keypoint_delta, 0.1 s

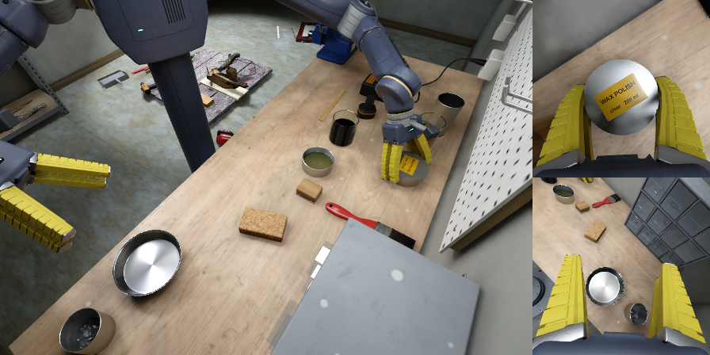R -292 369 227, 82 57 -8, 7 -24 -97, 110. L 378 613 473, 26 84 -47, -87 0 -49, 96. Camera 626, -3 80 60, 100 3 0

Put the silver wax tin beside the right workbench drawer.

L500499500509500505491500495
